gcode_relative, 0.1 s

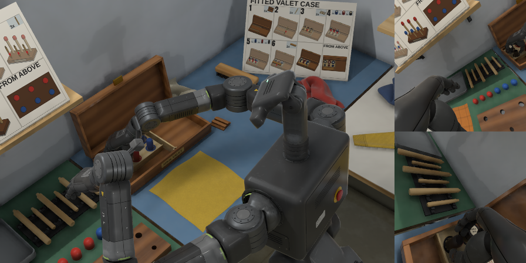R 631 73 66, 0 5 -100, 86 51 3, 32, tips 15 23 125, 24 71 126, 6 70 125, -10 41 65, -21 40 59. L 380 388 356, 0 0 -100, -100 0 0, 96, tips 15 12 123, 21 -106 124, 4 -106 125, -13 -107 122, -28 -104 102. Base. Camera -424 986 1496, 45 -57 -69, -81 -58 -5

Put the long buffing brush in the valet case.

T1 G91 G1 X0.5 Y0.2 Z7.3 A0.0 B0.0 C0.0 S32.7
